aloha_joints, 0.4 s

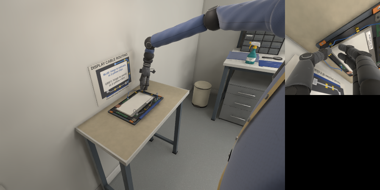R joints 85 43 -109 64 -57 18 -35, 937 -418 881, 8 27 -96, -88 48 6, 18, tips 0 -13 177, 15 27 178, -15 28 178. Torso joints 830. Base. Camera 164 329 1468, 61 -59 -52, -72 -70 -5
[1.488, 0.744, -1.907, 1.119, -0.995, 0.322, -0.614, 0.12, 0.000, -0.013, 0.177, 0.015, 0.027, 0.178, -0.015, 0.028, 0.178, 0.830, 0.000, 0.000, 0.000]

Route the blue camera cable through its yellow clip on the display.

[1.488, 0.748, -1.906, 1.123, -0.994, 0.321, -0.615, 0.12, 0.000, -0.013, 0.177, 0.015, 0.027, 0.178, -0.015, 0.029, 0.178, 0.830, 0.000, 0.000, 0.000]
